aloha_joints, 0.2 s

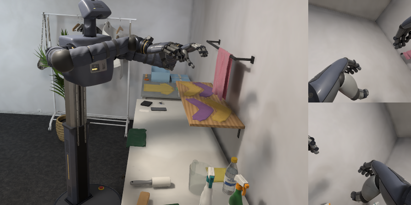R joints 99 31 -81 100 27 -62 83, 701 -33 815, 66 26 -70, 73 0 68, 61, tips 15 9 124, 21 85 126, 4 86 125, -13 85 121, -27 88 109. L joints 69 46 -51 111 14 -52 65, 694 159 804, 79 -25 -56, -58 0 -82, 61, tips 15 -8 125, 21 -85 125, 4 -85 125, -13 -86 122, -27 -88 109. Torso joints 938. Base. Camera 1311 -970 1042, -57 74 -35, 78 63 6
[1.212, 0.795, -0.883, 1.941, 0.238, -0.903, 1.137, 0.64, 0.015, -0.008, 0.125, 0.021, -0.085, 0.125, 0.004, -0.085, 0.125, -0.013, -0.086, 0.122, -0.027, -0.088, 0.109, 1.737, 0.535, -1.408, 1.745, 0.465, -1.083, 1.441, 0.64, 0.015, 0.009, 0.124, 0.021, 0.085, 0.126, 0.004, 0.086, 0.125, -0.013, 0.085, 0.121, -0.027, 0.088, 0.109, 0.938, 0.000, 0.000, 0.000]

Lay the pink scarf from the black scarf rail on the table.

[1.211, 0.801, -0.880, 1.947, 0.242, -0.902, 1.137, 0.64, 0.015, -0.008, 0.125, 0.021, -0.084, 0.125, 0.004, -0.085, 0.125, -0.013, -0.086, 0.122, -0.027, -0.088, 0.109, 1.738, 0.533, -1.408, 1.749, 0.464, -1.090, 1.443, 0.64, 0.015, 0.008, 0.124, 0.021, 0.085, 0.125, 0.004, 0.086, 0.125, -0.013, 0.085, 0.121, -0.027, 0.088, 0.109, 0.938, 0.005, 0.000, 0.106]
